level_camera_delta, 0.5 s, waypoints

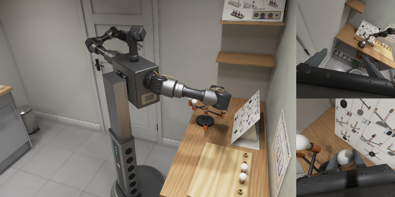R 533 991 1514, 58 74 35, 50 1 -86, 43. L -108 666 2105, 81 56 -19, -14 -13 -98, 110. Base. Camera 1186, -3 50 87, 100 5 0

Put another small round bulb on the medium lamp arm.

R501512500499500500494 L500500500 B500500500
